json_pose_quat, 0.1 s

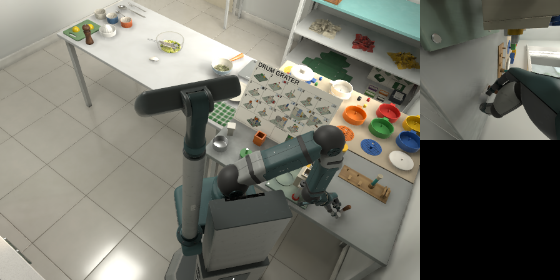R 4 -512 900, -57 -45 -68, 67 -74 -7, 10, tips 15 29 124, 16 63 125, 7 45 63. Base. Camera -472 267 2150, 60 -19 -78, -21 -98 7
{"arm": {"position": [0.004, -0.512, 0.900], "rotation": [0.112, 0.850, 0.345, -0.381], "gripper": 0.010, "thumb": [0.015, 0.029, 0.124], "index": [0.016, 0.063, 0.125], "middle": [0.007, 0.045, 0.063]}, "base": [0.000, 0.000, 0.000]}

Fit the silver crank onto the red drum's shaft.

{"arm": {"position": [0.018, -0.508, 0.914], "rotation": [0.024, 0.888, 0.348, -0.298], "gripper": 0.000, "thumb": [0.017, 0.045, 0.120], "index": [0.018, 0.047, 0.120]}}
